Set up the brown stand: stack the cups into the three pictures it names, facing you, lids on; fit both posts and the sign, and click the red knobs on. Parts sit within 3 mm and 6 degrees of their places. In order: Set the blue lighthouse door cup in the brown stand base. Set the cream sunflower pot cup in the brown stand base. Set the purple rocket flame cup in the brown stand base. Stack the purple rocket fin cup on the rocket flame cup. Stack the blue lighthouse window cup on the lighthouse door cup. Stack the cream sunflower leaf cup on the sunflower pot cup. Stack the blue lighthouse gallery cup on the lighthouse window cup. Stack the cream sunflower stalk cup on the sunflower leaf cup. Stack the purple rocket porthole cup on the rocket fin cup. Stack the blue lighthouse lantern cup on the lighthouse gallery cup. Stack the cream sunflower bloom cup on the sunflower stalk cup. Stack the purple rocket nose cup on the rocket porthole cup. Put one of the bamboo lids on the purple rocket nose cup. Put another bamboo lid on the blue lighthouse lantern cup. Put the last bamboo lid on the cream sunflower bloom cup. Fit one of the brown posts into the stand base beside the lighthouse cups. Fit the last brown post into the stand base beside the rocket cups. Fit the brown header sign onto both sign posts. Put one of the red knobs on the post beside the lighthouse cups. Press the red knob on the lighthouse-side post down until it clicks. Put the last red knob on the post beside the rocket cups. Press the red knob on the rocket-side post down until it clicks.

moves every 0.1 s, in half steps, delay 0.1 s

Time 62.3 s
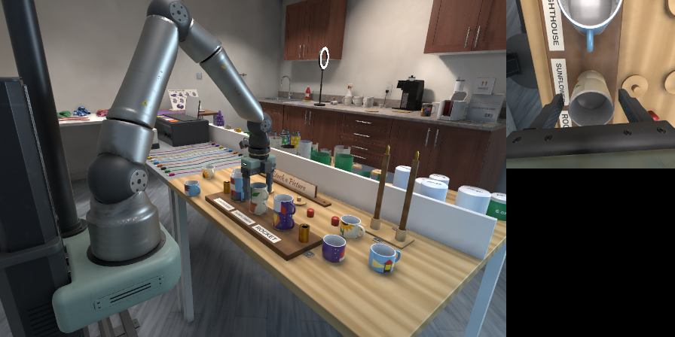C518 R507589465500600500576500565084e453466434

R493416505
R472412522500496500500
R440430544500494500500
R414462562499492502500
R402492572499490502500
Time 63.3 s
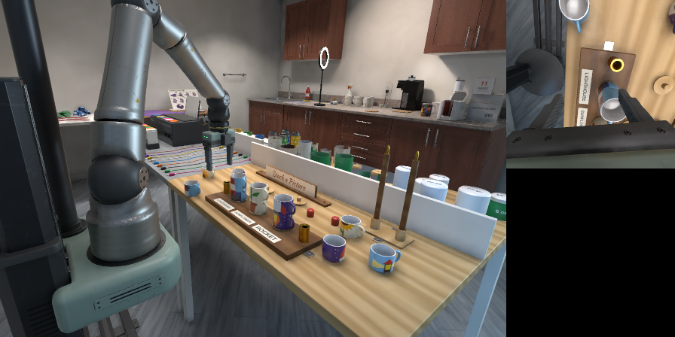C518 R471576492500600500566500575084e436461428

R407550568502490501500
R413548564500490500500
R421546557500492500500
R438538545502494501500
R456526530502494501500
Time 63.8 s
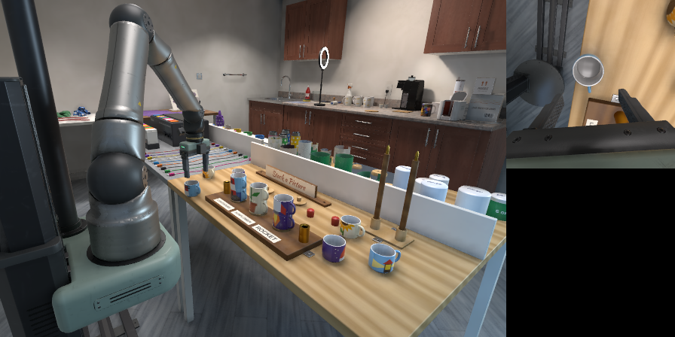C518 R446590510500600500559500581084e425470445

R478514518
R490506506
hold
R500500500
hold
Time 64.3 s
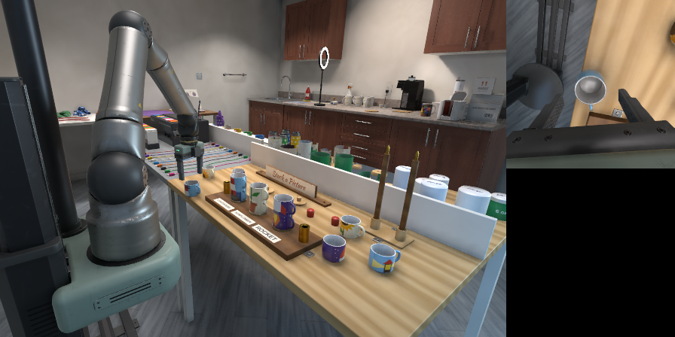C518 R442591512500600500558500582084e424472447

R500510500
R501528498
R502546496
R501558498499500502500
R501554498
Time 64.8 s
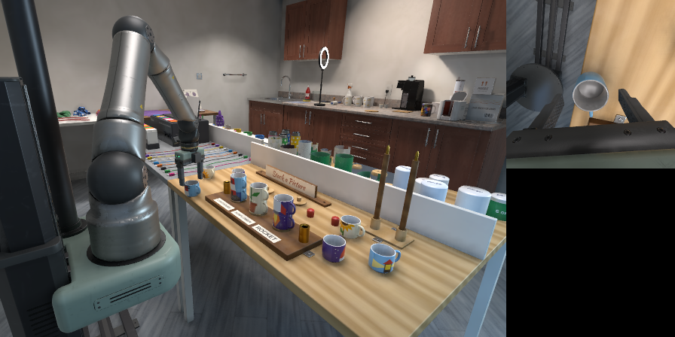C518 R442601512500600500558500582084e425476453

R502544501500500500500
R500528500
hold
hold
hold
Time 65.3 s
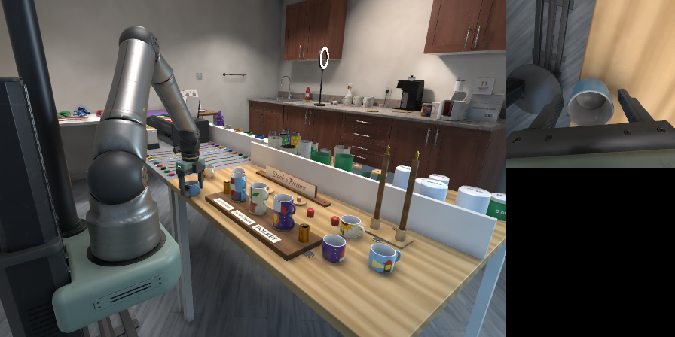C518 R443607512500600500558500582084e425479456

R500500500500500500460
R500500500500500500460
R500500500500500500460
R500500500500500500490
R500488500500500500490
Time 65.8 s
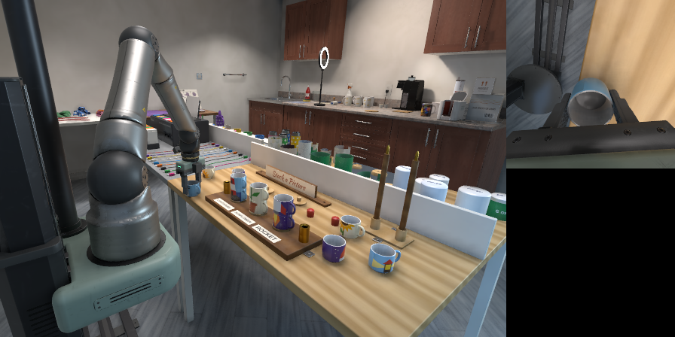C518 R443607512500600500558500582057e425479456

R500468500500500500490
R513444495500502500500
R532422485500506500500
R556414472500510500500
R578418463500512500500
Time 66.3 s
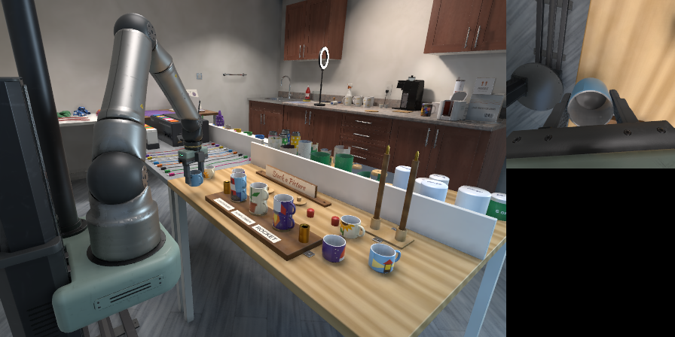C518 R448593509500600500560500580057e426473449

R593428456498514499500
R596432454498514499500
R599434453500516500500
R602436452500516500500
R595452456498514499500
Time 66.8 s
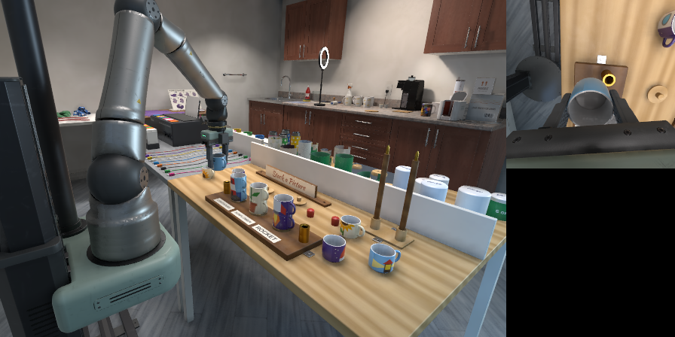C518 R473574497500600500571500571057e435464434

R586480460498514499500
R564506469500510500500
R529526485
R506526496
R500514500
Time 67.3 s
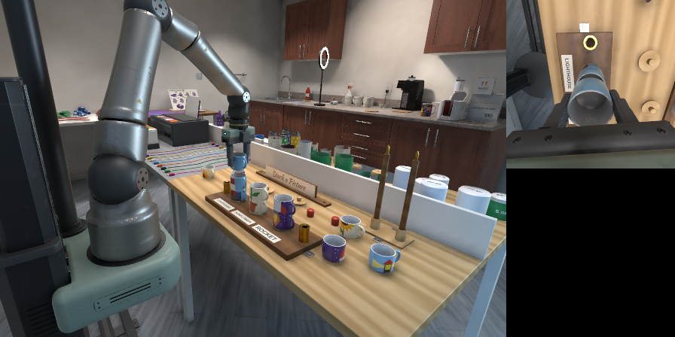C518 R490573490499600500576500565057e441463432

R500502500
hold
hold
R500516500500502500500
R498530499
R500530500
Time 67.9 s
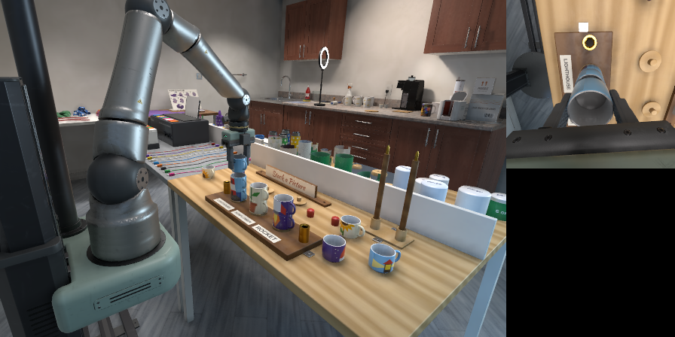C518 R490575490500600500577500564057e441464434

R500522500
R500512500
R500504500
hold
hold
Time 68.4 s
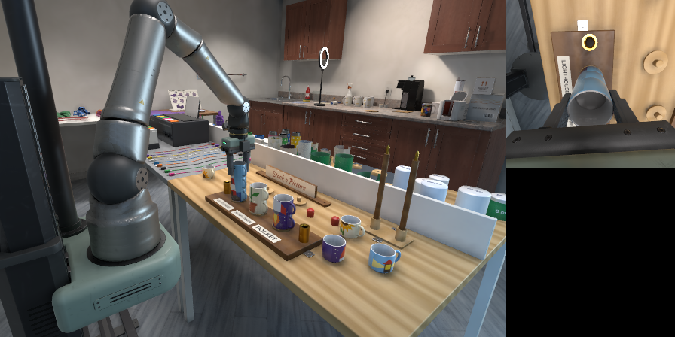C518 R490580490500600500577500564057e442465437

R500502500500500500527
hold
hold
hold
R500488500
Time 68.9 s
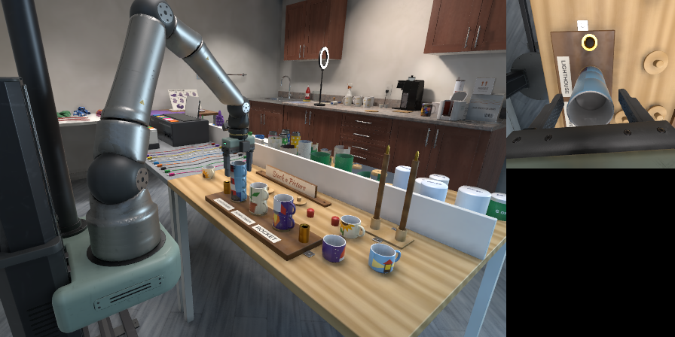C518 R490580490500600500577500564084e442465437

R500468500
R504438497
R512410493
R538420476
R576460455
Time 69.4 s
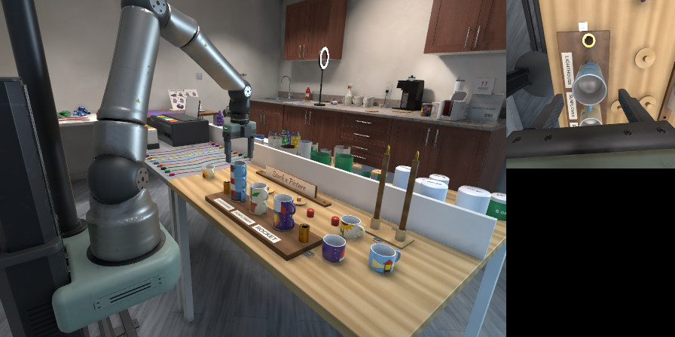C518 R492564488500600501577500564084e441462430

R601504440498498499500
R607530437
R607542437500498500500
R607544437
R607544437e563532526
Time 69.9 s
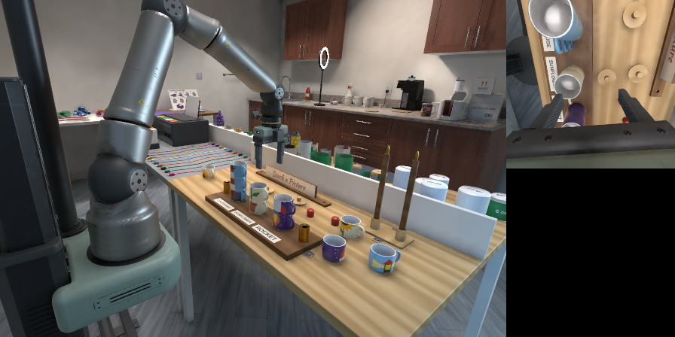C518 R522570471499600500576501565084e455465432

R606544438501498498500
R606544438
R605544436
R604544438500498500500
R604542438
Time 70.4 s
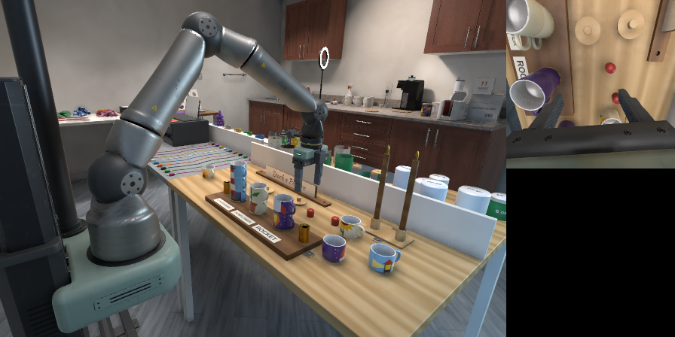C518 R549581455500600500575500566084e471474436

R601540440
R594538444499498497500
R576532455
R551522469
R528512485
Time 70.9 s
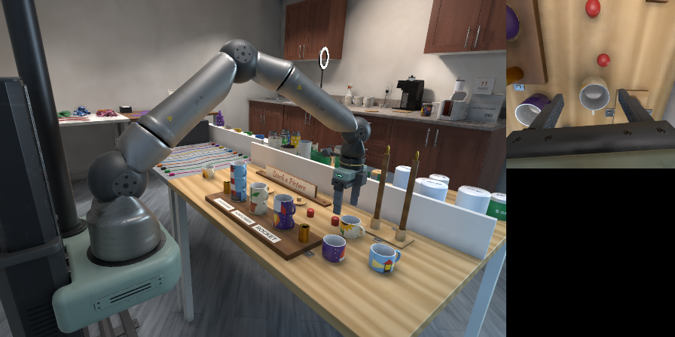C518 R573591441500600500574500567084e492489433

R512504495
hold
hold
R500518500
R501538498502500501500
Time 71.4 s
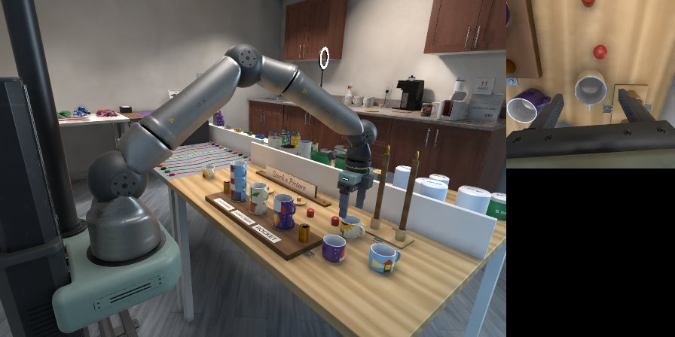C518 R576592439500600500574500567084e495491432

R501554498
R501556498500500500500
R500550500
R500536500
R500518500
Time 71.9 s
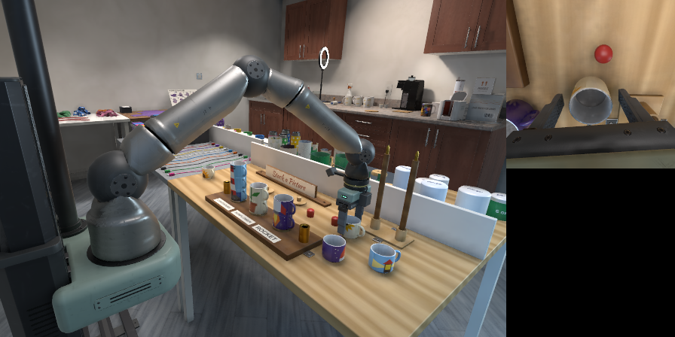C518 R576606439500600500574500567084e500498433

hold
R500500500
hold
R500500500500500500460
R500500500500500500460
R500500500500500500460
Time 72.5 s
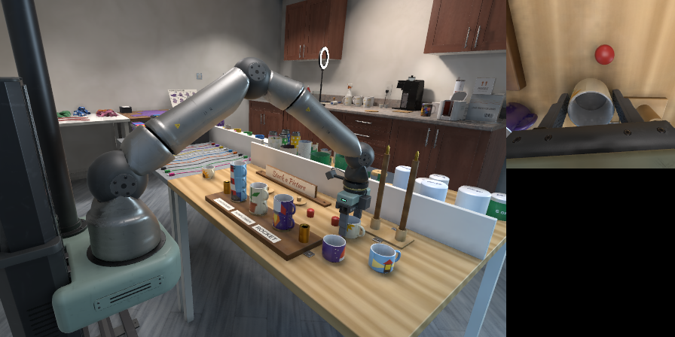C518 R576607439500600500574500567057e500498433

R500500500500500500490
R500496500500500500490
R497480501500500500490
R489458504
R467436513500498500500
R445420522
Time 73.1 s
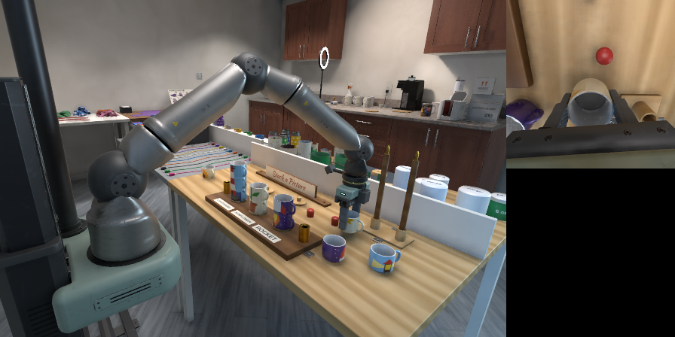C518 R572599440500600500574500568057e496492433

R428412529
R417414533
R406422536
R400432540
R395448542499498502500
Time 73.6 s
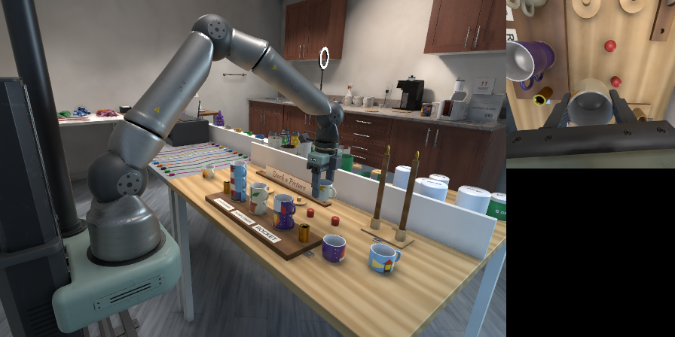C518 R552579448501600500573499568057e478476432

R388464543
R384480545
R384490545
R392502543
R406508536500498500500
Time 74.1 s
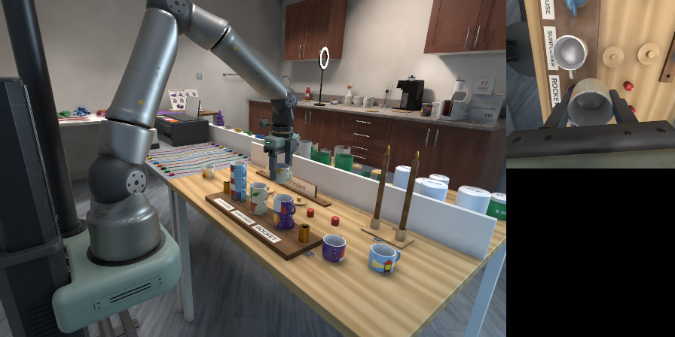C518 R521572460500600500573500569057e455463426

R433510527
R456506516
R479502507
hold
hold
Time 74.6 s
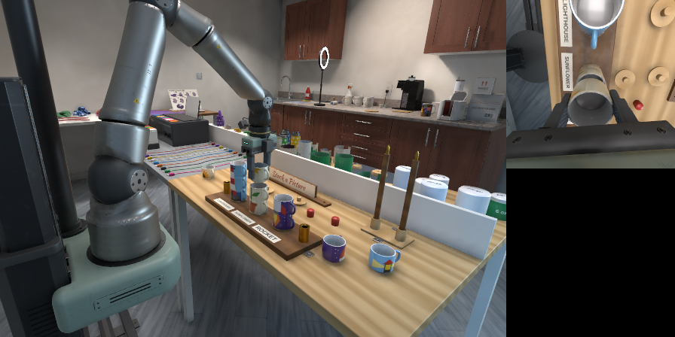C518 R507573465500600500572500569057e448461424

R502500501
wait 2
R499514502
R498528504500502500500e504510524
R499530502
R500524500
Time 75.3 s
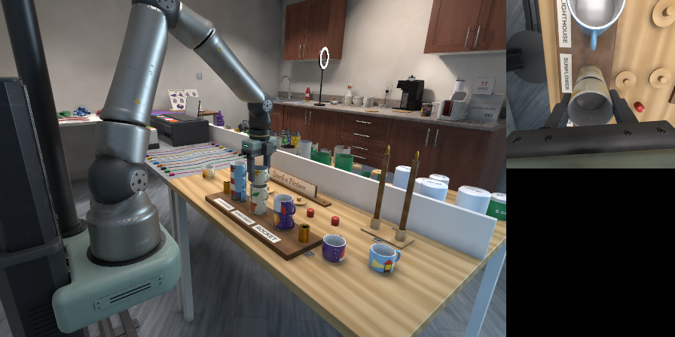C518 R507577466500600500572500569057e448462426

hold
hold
R498502499
hold
R500502500500500500527
hold
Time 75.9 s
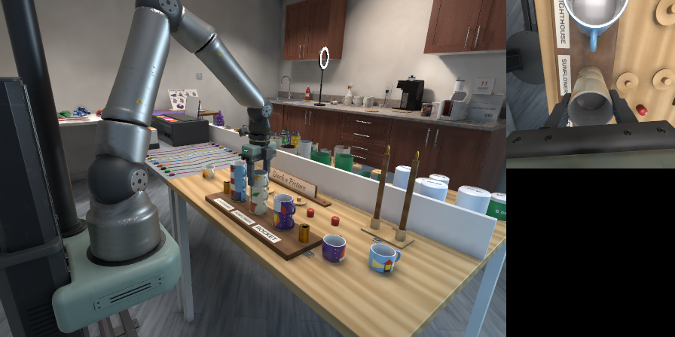C518 R507580466500600500573500569057e449463428

hold
hold
R500496500
R500478500
R500456500
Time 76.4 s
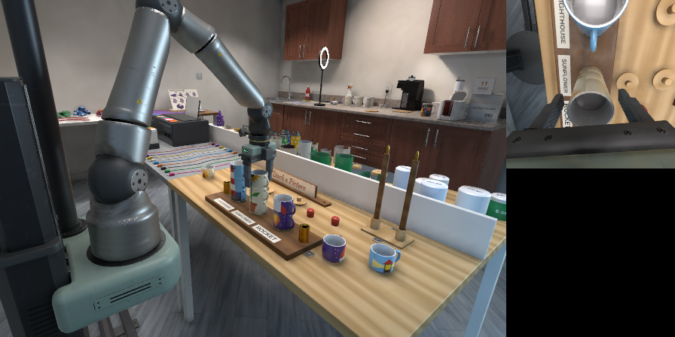C518 R507580466500600500573500569084e449463428

R497426505
R495406520
R487412554
R481436589
R475466615
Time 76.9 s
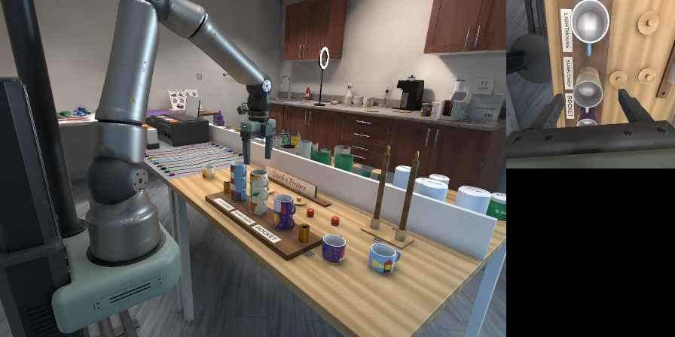C518 R506560471500600500573500569084e444459420

R471490622500498500500
R470512624
R471530622
R472546616500498500500
R474556612
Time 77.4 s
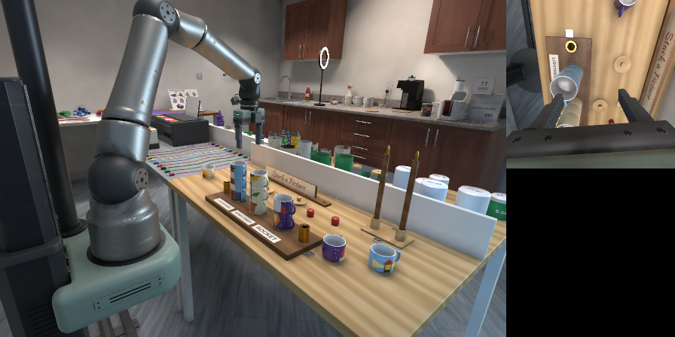C518 R498558503500600500572500569084e444467439

R476564608
R476570604
R477574602
R478576599
R480574590502498501500
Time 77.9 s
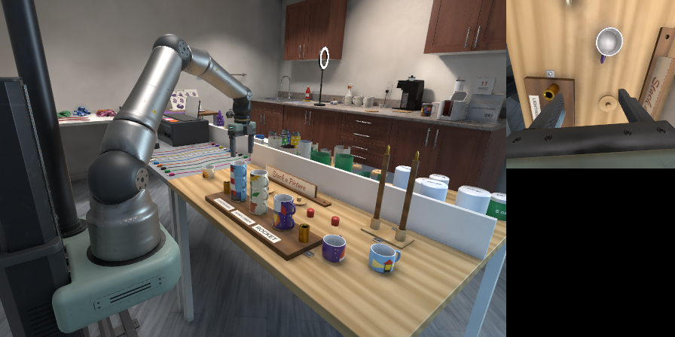C518 R490578536500600499572501570084e446490465

R484568577
R491550556
R494532535
R497514516
hold
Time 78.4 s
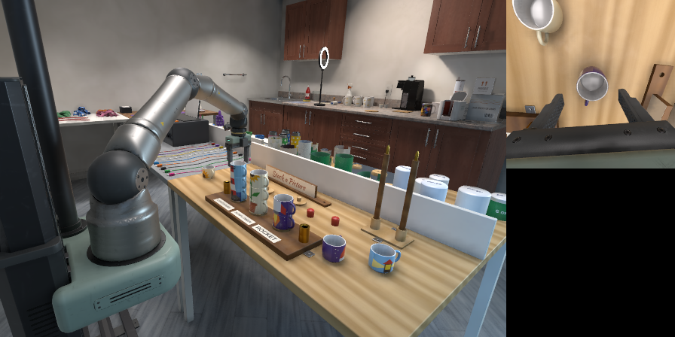C518 R487591551500600499571501570084e448505474

hold
hold
R502518501
R502538501
R502554501
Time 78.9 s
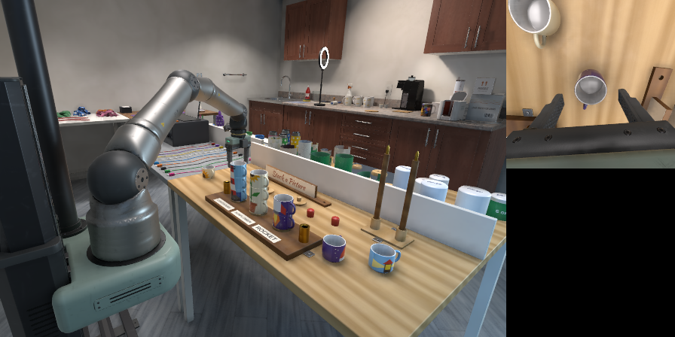C518 R487593552500600500571500570084e448506475

R501558498
R501550498
R500536500
R499518502
R500506500
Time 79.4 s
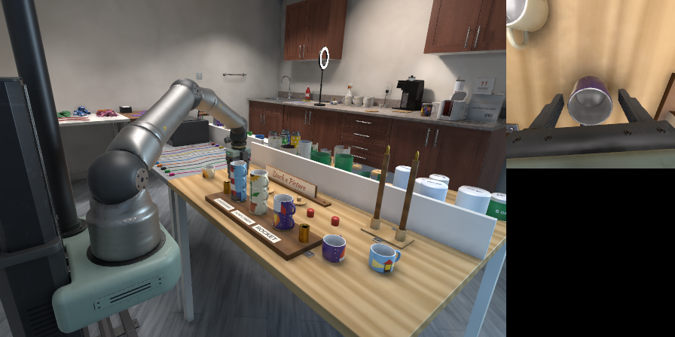C518 R487606552500600500571500571084e449512478

hold
hold
R500500500500500500460
R500500500500500500460
R500500500500500500460
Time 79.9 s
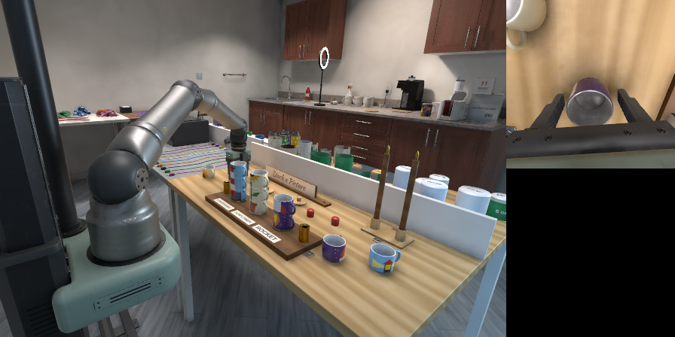C518 R487607552500600500571500571066e449512478

R500500500500500500460
R500496500500500500490
R503480495500500500490
R507462486500500500490
R524448460501498498500e494448475
R540442433500496500500
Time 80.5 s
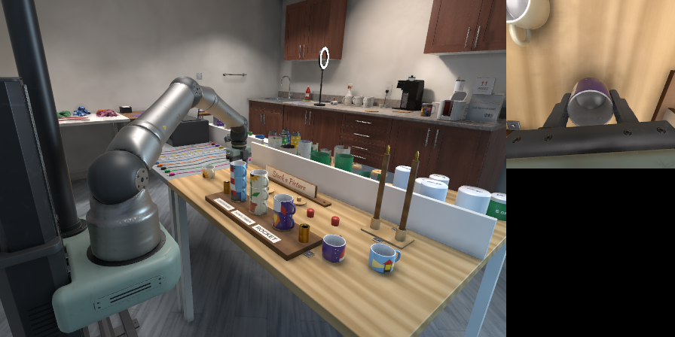C518 R488603550500600500571500571057e449509476

R551442414500494500500
R558448404500494500500
R561452399497494501500
R561452399498494499500
R558452399500494500500
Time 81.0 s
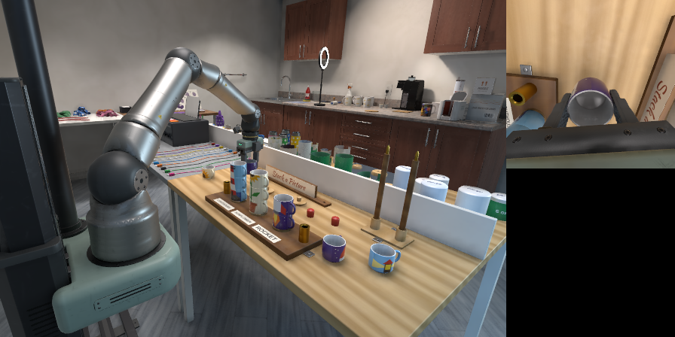C518 R503587524500600500567500574057e453486459

R558450399500494500500
R557452399498496499500
R553454397497494501500
R550454393499494502500
R547454391500494500500
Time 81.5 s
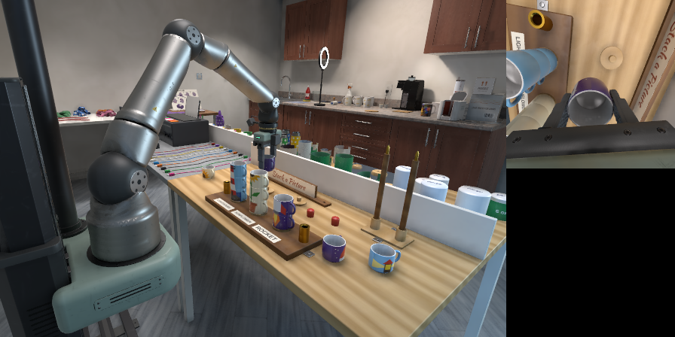C518 R517575499500600500563500578057e457475446

R539454390498494499500
R531456388498494499500
R520462383500494500500
R505466380500494500500
R495476379499494502500
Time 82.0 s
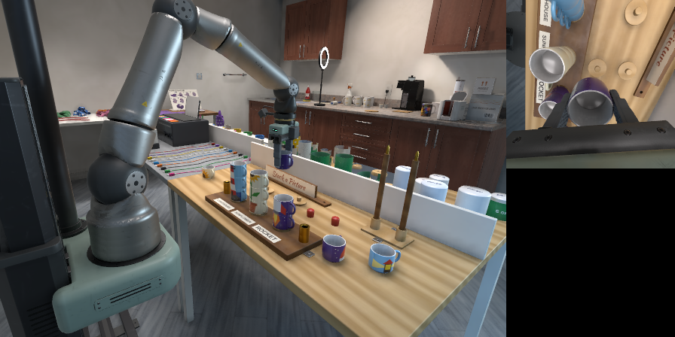C518 R527564468501600501558499581057e457464427

R488494385499496502500
R489532410498496499500
R492562445
R498562477
R499544493
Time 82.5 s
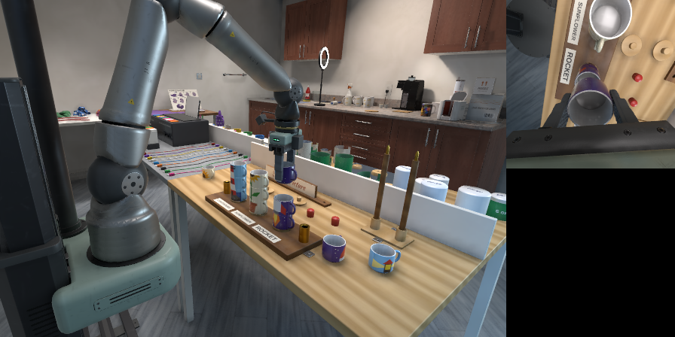C518 R525568442501600500555500584057e454459415

R498522499
hold
hold
hold
R503514504
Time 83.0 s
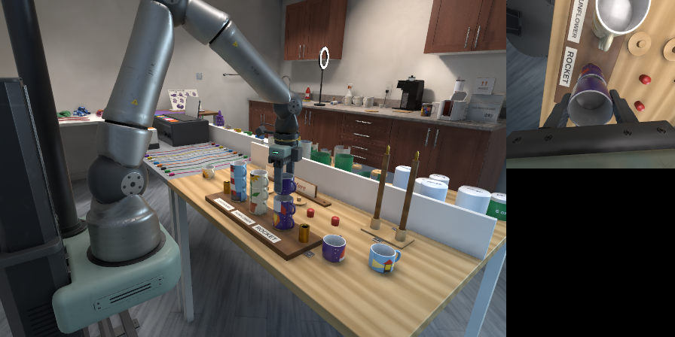C518 R525574441501600500555500584057e456461417

R504528502501498503500
R502530501
R500522500500500500500
R500512500
hold
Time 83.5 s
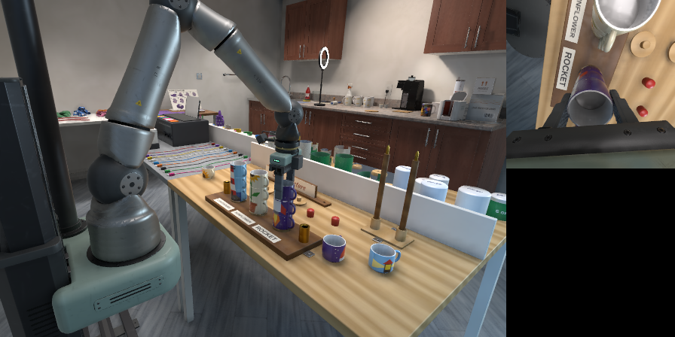C518 R525580441500600500554500584057e460463420

hold
hold
R500502500500500500527
hold
hold
hold
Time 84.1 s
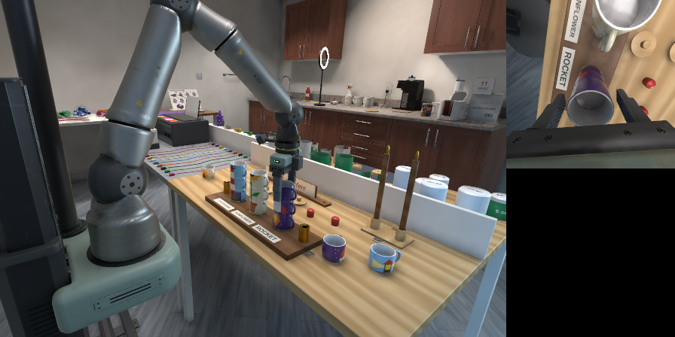C518 R526580441500600500554500584084e460463420

R500496500
R500478500
R503456499
R514434489
R534428477
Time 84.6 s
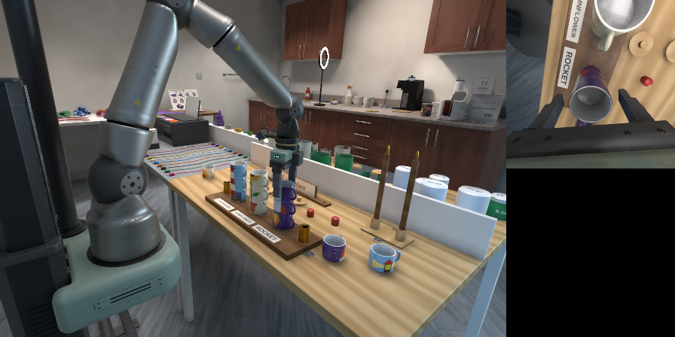C518 R526575441500600500554500584084e458461418

R561462457500494500500
R588506439500488500500
R599538430500476500500e580536524
R596548431500464500500
R595552433500458500500
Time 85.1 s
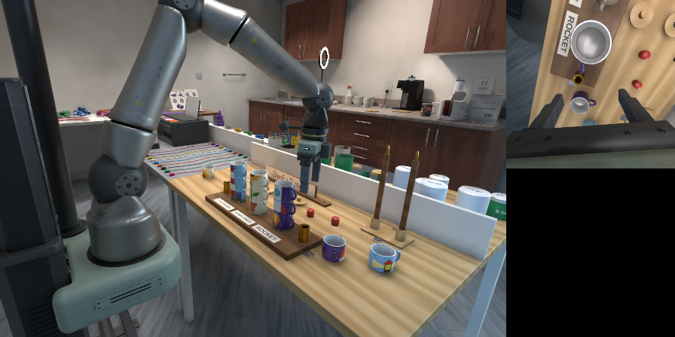C518 R544569428499600500546500589084e467465418

R595554433501454498500
R593554434501450498500
R592554436499450497500
R585552440499454497500
R575544448501458498500
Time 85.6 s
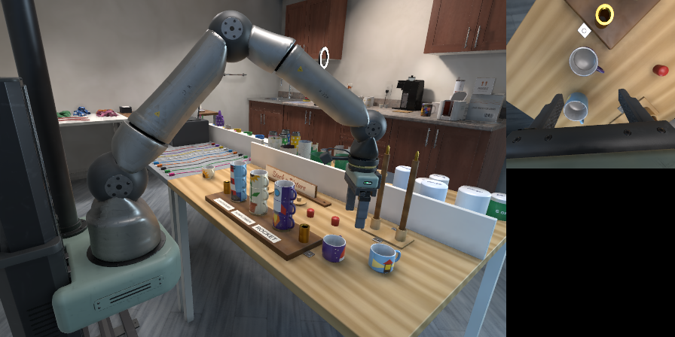C518 R570584410499600500503500600084e492479414

R554532462500468500500
R534520477500480500500
R516510490501490498500
hold
hold
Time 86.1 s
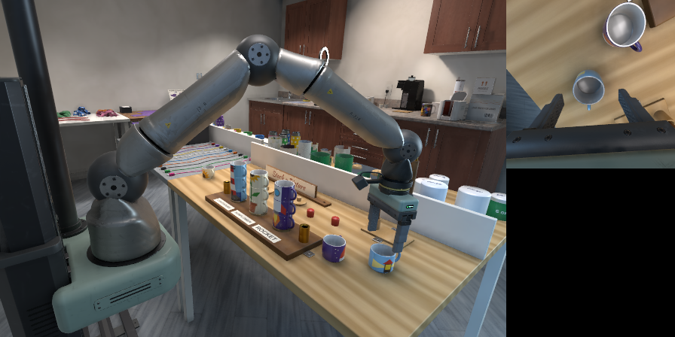C518 R583592401499600500478499597084e504489408

hold
R501518498498500499500
R501538498
R501554498
R501556498
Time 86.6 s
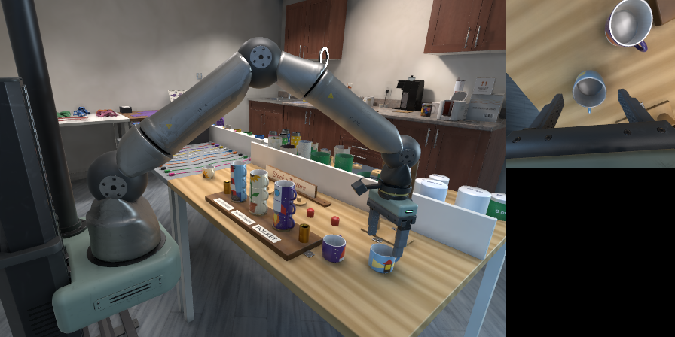C518 R583596401500600500477500597084e505491408

R500550500
R500536500
R500520500
R500506500
hold
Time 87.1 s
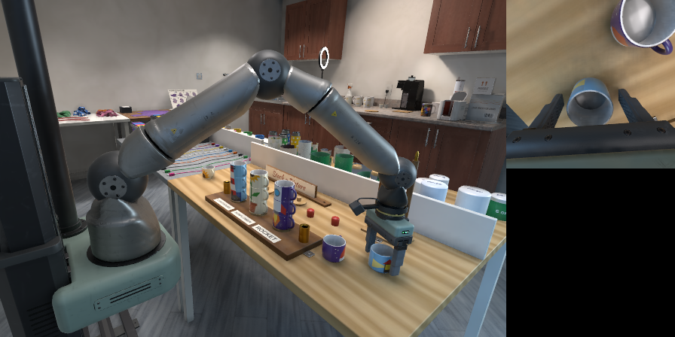C518 R583607401500600500477500597084e509496408

hold
R500500500500500500460
R500500500500500500460
R500500500500500500460
R500500500500500500460
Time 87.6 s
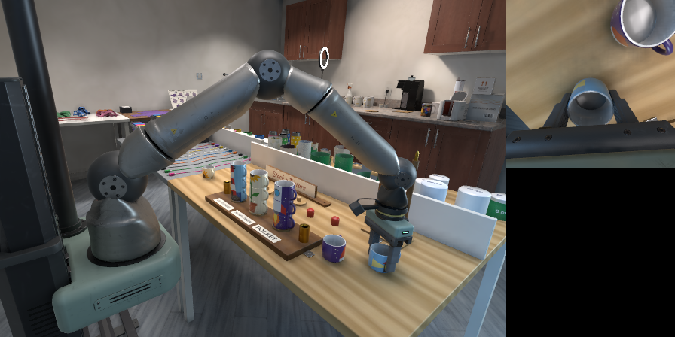C518 R583607401500600500477500597057e509496408

R500500500500500500490
R500500500500500500490
R500488500500500500490
R500468500
R499440502
R497412505500502500500
R487396514500506500500
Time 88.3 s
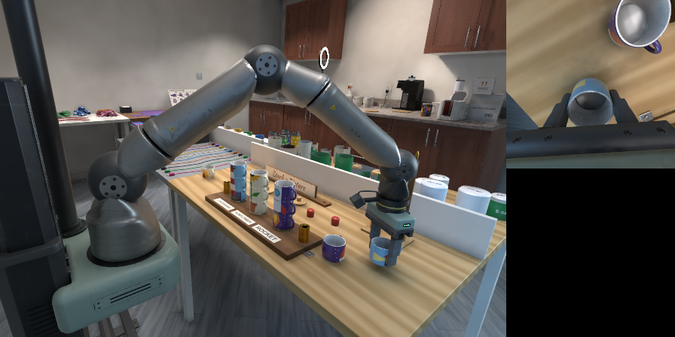C518 R583600401500600500477500597057e507493408

R468392529499510502500
R449404549499516502500
R432422565500522500500
R424436574500526500500
R420444577499528502500
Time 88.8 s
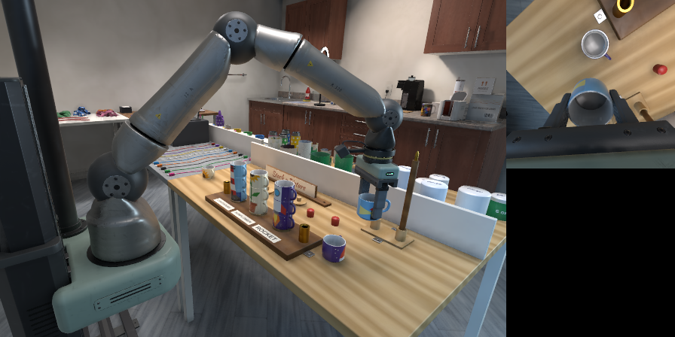C518 R573574411501600500490500599057e490477412

R416450579501528503500
R416454581502528501500
R415460583500528500500
R414468585499528502500
R411476586499530502500
